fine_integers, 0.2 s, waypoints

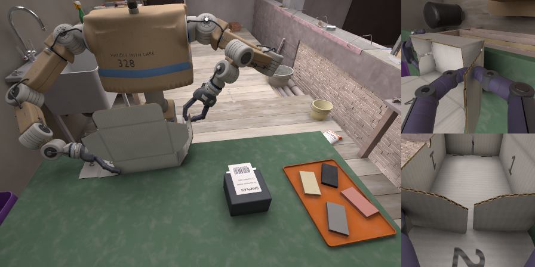R 374 -101 30, -7 95 -32, 100 7 -2, 126, tips 0 -81 142, 0 88 137. L 307 170 126, 2 -64 -77, -5 77 -64, 0, tips 0 13 144, 0 -2 144. Base. Camera 958 189 615, -75 3 -66, 9 99 -5
37406,-10145,3021,-13871,-14714,-9821,12610,0,-8076,14190,0,8793,13703,30657,16975,12568,-813,29507,-10734,0,0,1296,14433,0,-240,14370,0,0,0

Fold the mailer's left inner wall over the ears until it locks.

37399,-10186,2858,-13850,-14763,-9902,12610,0,-6678,14708,0,6988,14537,30888,13739,13639,-655,30160,-8572,0,0,1196,14433,0,-140,14370,11,-17,0
